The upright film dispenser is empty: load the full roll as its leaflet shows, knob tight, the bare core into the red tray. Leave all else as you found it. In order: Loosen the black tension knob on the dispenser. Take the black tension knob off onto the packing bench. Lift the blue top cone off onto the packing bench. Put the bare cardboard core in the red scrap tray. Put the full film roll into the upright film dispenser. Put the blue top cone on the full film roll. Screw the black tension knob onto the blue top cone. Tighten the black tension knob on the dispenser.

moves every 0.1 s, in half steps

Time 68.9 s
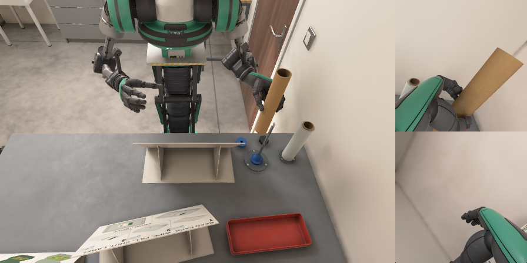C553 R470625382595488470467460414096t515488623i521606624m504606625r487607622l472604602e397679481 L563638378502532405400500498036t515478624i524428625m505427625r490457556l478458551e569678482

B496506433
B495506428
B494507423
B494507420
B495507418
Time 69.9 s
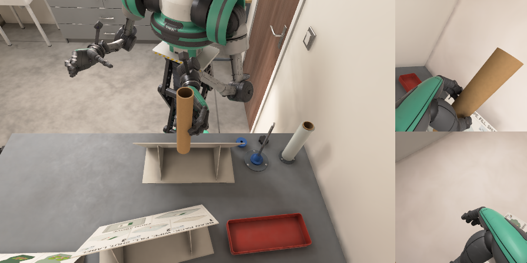C553 R418625413562488422425460447096t515488623i521606624m504606625r487607622l472604602e412679535 L493638358449532420416500554036t515478624i524428625m505427625r490457556l478458551e556678441

B494507420
B495507423
B495507427
B496506432
B496505438
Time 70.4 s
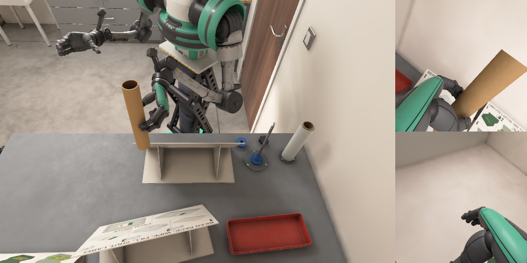C553 R402625435539488409414460469096t515488623i521606624m504606625r487607622l472604602e429679556 L460638362429532437433500575036t514478624i525429625m508427625r490457556l478458551e542678426

B496505445
B496504451
B497503458
Lt507456481m497523492 B498503466
B498503475
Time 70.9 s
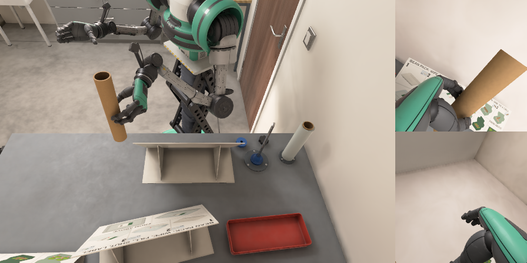C553 R396625451524488404410460483096t515488623i521606624m504606625r487607622l472604602e443679566 L442638369420532449446500584036t514478624i525428625m507426625r490457556l478458551e531678419

B499501483
B499500492
hold
hold
hold
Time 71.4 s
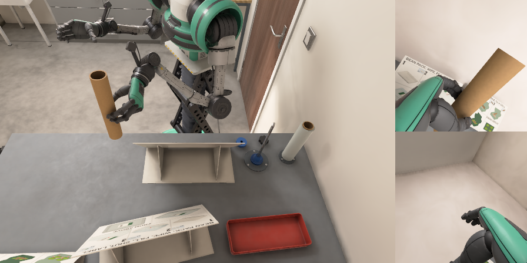C553 R395625453522488403410460484096t515488623i521606624m504606625r487607622l472604602e445679567 L439638371419532451448500585036t515479624i524428625m506427625r490457556l478458551e529678418

Lt507456480m499523491
hold
hold
hold
L514504492503502490500
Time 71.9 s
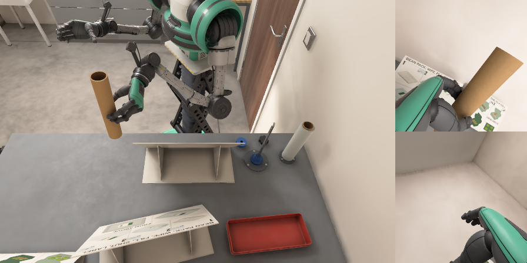C553 R395625453522488403410460484096t515488623i521606624m504606625r487607622l472604602e445679567 L439639370419533451448500585036t516479624i524428625m506427625r490457556l478458551e529678418

L531510481505504477500
L553520467511506463500
L571530455515508452500e548478471
L585538450515508448500e562474473
L593542451513508449500e569474483
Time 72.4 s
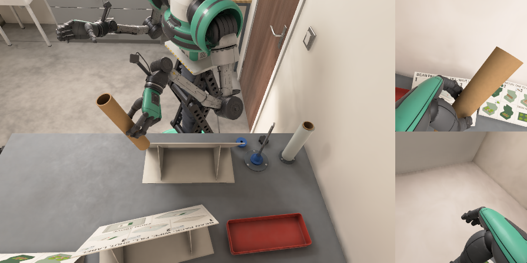C553 R395625453522488403410460484096t515488623i521606624m504606625r487607622l472604602e445679567 L457647360435565461456510589036t516479624i524428625m506427625r490457556l478458551e540674413

L597546453513508456500
L598548458511506463500
L597550461508504473500
L598552465505502479500
L599556467504502485500
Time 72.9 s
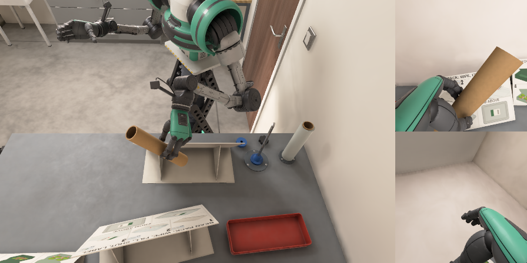C553 R395625453522488403410460484096t515488623i521606624m504606625r487607622l472604602e445679567 L483662350454583470464513592036t517479624i524428625m506427625r490457556l478458551e559671420

L600556468504502488500e564494570
L602556467504502488500e556488566
L602556467505502487500e547486555
L601554465507504485500e540482543
L599554464508504484500e536478531
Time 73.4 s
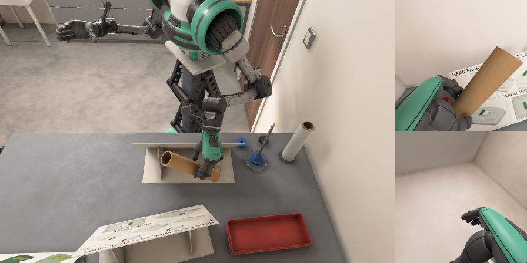C553 R395625453522488403410460484096t515488623i521606624m504606625r487607622l472604602e445679567 L511677341463590476468513594036t517479624i524428625m506427625r490457556l478458551e573668436

L600552461509506481500
L600552461509506479500
L599552459511506477500
L599550459511506475500t504456480m499522491
L599548457513508474500e526464474
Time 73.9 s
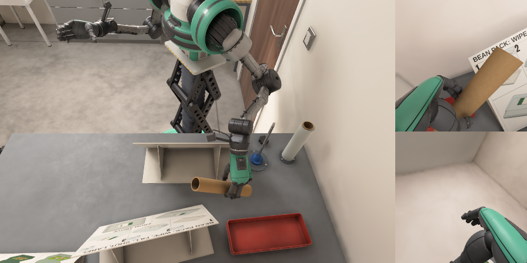C553 R395625453522488403410460484096t515488623i521606624m504606625r487607622l472604602e445679567 L538691331481597487477508597036t517479624i524428625m506427625r490457556l478458551e580661436

L598548455514510471500e523460467
L598548455515510470500e515462460
L598546455515510470500e509464454
L597546453516510467500e503466449
L597548453516510467500e497466443
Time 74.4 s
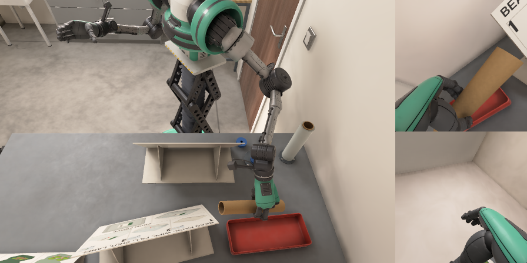C553 R395625453522488403410460484096t515488623i521606624m504606625r487607622l472604602e445679567 L565704320508600503487499599036t517479624i524428625m506427625r490457556l478458551e584651425

L594548453516510467500
L591550455514510468500
L577560463513508474500t503456481
L559568473509506479500
L533558484
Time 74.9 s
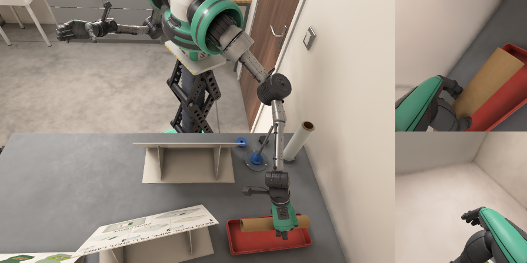C553 R395625453522488403410460484096t515488623i521606624m504606625r487607622l472604602e445679567 L586720311531594513493488599036t516479624i524428625m506427625r490457556l478458551e578646410

L511542495499502496500
L500524500
hold
hold
hold
hold
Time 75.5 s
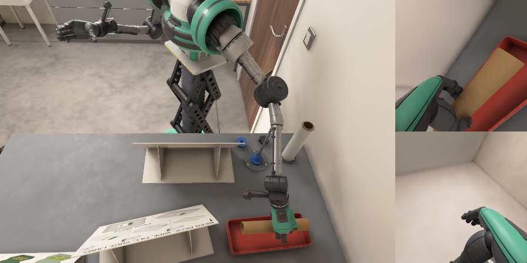C553 R395625453522488403410460484096t515488623i521606624m504606625r487607622l472604602e445679567 L587724310532594513493489599036t516479624i524428625m506427625r490457556l478458551e575647408

hold
L501512504
L503526508
L505542507
L502554503
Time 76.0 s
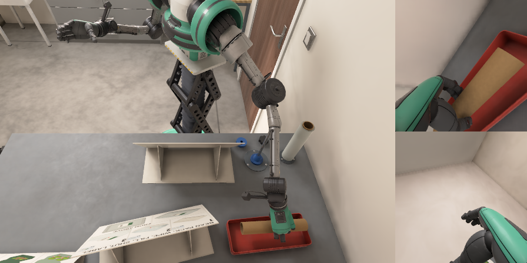C553 R395625453522488403410460484096t515488623i521606624m504606625r487607622l472604602e445679567 L587731311532594513493489599036t516479624i524428625m506427625r490457556l478458551e573649407

L500556500
L499548498
L500534500
L501522502
L501510502
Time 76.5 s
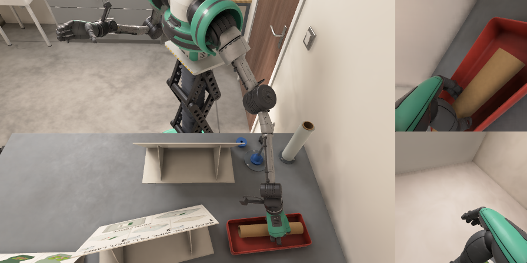C553 R395625453522488403410460484096t515488623i521606624m504606625r487607622l472604602e445679567 L587741311531594513493489599036t516479624i524428625m506427625r490457556l478458551e566654404

hold
L500500500
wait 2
Lt502465488i497518495m500517494
L500498500t500488498i499506499m500506499
L500496500t500501500i500499500m499500500
Lm499499500
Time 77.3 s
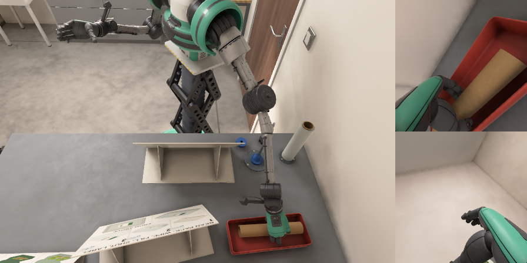C553 R395625453522488403410460484096t515488623i521606624m504606625r487607622l472604602e445679567 L587741311532594513493489599041t516482625i524427625m506426625r490457556l478458551e565654404

Lt500500499i500498500m500498500
L500494500t500501500i500498500m500498500
L498480501t500505500i500495500m500495500r500501501l500501501
L498460501t500511500i500488500m500489500r500503503l500500503
L498434501t500513500i500485500m500485500r500502506l500501504
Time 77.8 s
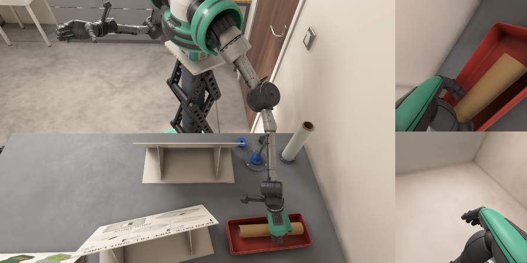C553 R395625453522488403410460484096t515488623i521606624m504606625r487607622l472604602e445679567 L587735311532594512494489599058t516490624i524417626m506417625r490460558l478458553e569652406

L496412505t499514500i500484500m500483500l501503504
L481402518496496508500t499515500i500484500m500483500r500500503l501502504
L465402534489490520500t500514499i499488499m500485500r500500502l501501504
L449408553484486529500i499493499m500491500r500500502l500500502
L437414564480482534500m500498499r500500502l500500502e532534600
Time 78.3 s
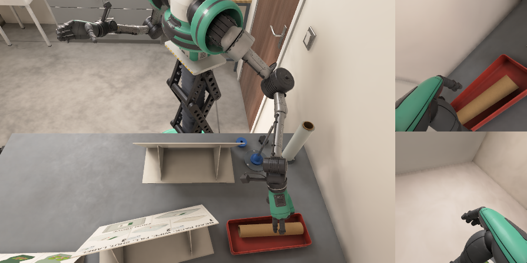C553 R395625453522488403410460484096t515488623i521606624m504606625r487607622l472604602e445679567 L578711319517598504487498599096t515509624i523398626m506394625r490460563l479461558e584648420

L435418571479480537500m500501500r500500502e514546603
L433418572479480539500r500500502e501546598
L432420570479482539500e494540592
L429422570478482538500e485538586
L424428566479482537500e476540576
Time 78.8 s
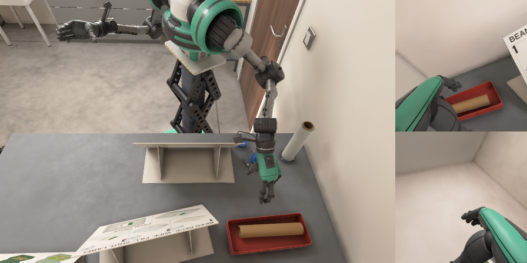C553 R395625453522488403410460484096t515488623i521606624m504606625r487607622l472604602e445679567 L559689337485598484469511594096t515510624i523396625m506396625r490460566l479461560e584659446

L415434560481482536500e466540563
L398452546485486530500
L384470531489488525500
L375490510493492517500
L374502496495496513500
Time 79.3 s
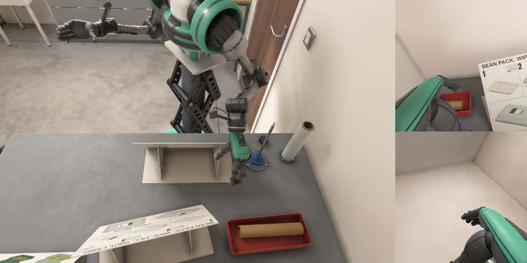C553 R395625453522488403410460484096t515488623i521606624m504606625r487607622l472604602e445679567 L530680345468590470456514589096t515510624i523396625m506396625r490460566l479461560e573670453

L373500490496498512500e452534446
L375490490496496512500e448530441
L379474492496494518500e442528443
L384460496492494523500e434528449
L390448500491492526500e429526452
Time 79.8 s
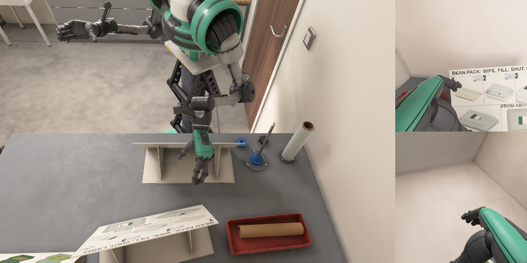C553 R395625453522488403410460484096t515488623i521606624m504606625r487607622l472604602e445679567 L498674342456582463450511586096t515510624i523396625m506396625r490460566l479461560e559678439

L392438500491492529500e425522453
L395432501490492531500e420514456
L396434502490492531500e418510460
L399438503492492530500e416504464
L408444502492492527500e419500469
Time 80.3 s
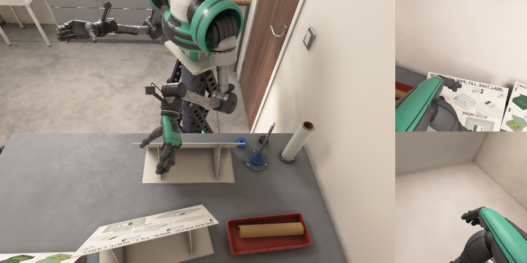C553 R395625453522488403410460484096t515488623i521606624m504606625r487607622l472604602e445680567 L470657342439564453441503581096t515510624i523396625m506396625r490460566l479461560e537682428

L430456501492494520500
L454472501495496513500
L478484501
hold
hold
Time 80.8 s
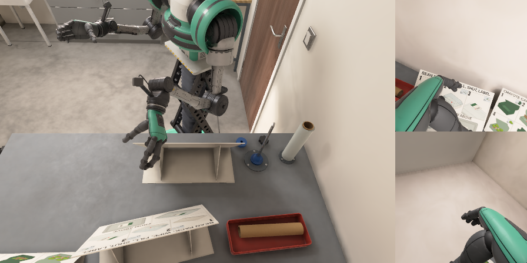C553 R395625453522488403410460484096t515488623i521606624m504606625r487607622l472604602e445679567 L461651342436558450439500579096t515510624i523396625m506396625r490460566l479461560e527681425

hold
hold
hold
B500500502
B501499507
B501499515
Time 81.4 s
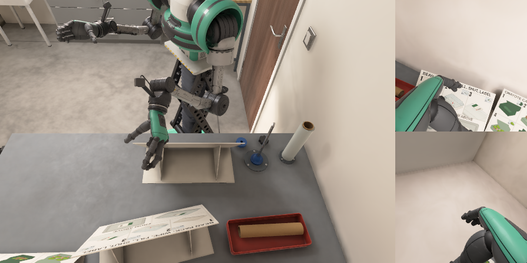C553 R395625452523488403410460483096t515488623i521606624m504606625r487607622l472604602e445679567 L463651342436557449438500578096t515510624i523396625m506396625r490460566l479461560e528681425

B502498524
B502498532
B503497540
B503497548
L500500500 B504496555
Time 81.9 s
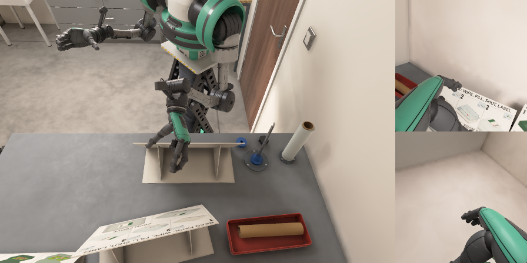C553 R401625438537488408413460471096t515488623i521606624m504606625r487607622l472604602e435679560 L484651339444558440427500569096t515510624i523396625m506396625r490460566l479461560e535681430

B505495561
B505495567
B505495572
B506494577
B506494580
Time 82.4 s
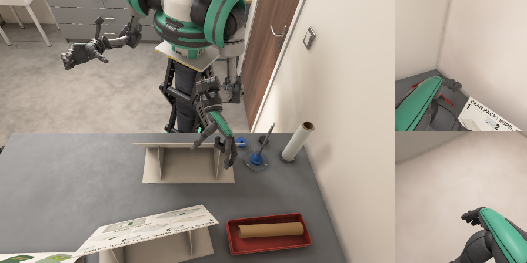C553 R416625415559488420424460449096t515488623i521606624m504606625r487607622l472604602e418679543 L522651341461558428412500548096t515510624i523396625m506396625r490460566l479461560e547681441

B506494583
B506494585
B507493586
B507494585
B507494585
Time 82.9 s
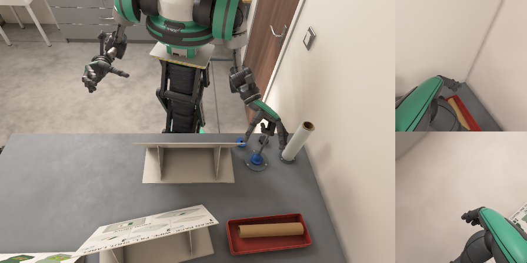C553 R441625394581488442443460428096t515488623i521606624m504606625r487607622l472604602e403679516 L564651356485558420402500518096t515510624i523396625m506396625r490460566l479461560e558681460

B506494583
B506494581
B506495578
B505495574
B505495568
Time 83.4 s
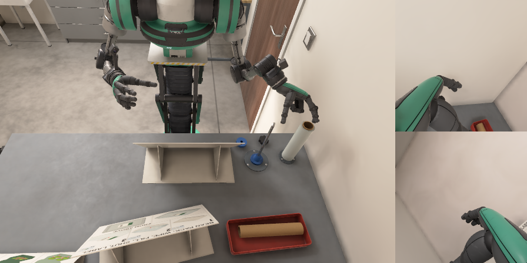C553 R469625383594488468466460415096t515488623i521606624m504606625r487607622l472604602e398679489 L598651381509558419401500490096t515510624i523396625m506396625r490460566l479461560e563681479

B505495563
B504495557
B503496550
B503497543
B503498535
